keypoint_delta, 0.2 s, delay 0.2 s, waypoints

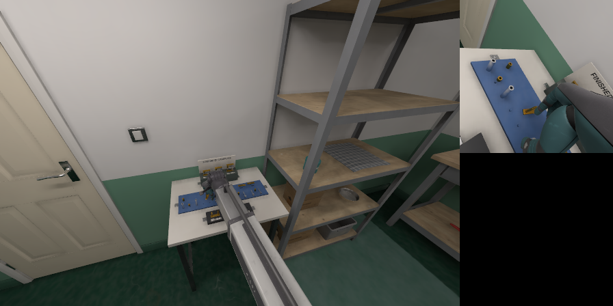R -120 699 633, 12 99 0, -60 7 80, 23, tips 15 18 122, 15 77 123, 6 36 86, -9 31 78, -18 32 70. Base. Camera 783, 0 53 85, 100 0 0

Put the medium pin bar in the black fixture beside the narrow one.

R491497559448501470503501497t501497500i500502500m500501500r500500500l500500501 B500500500
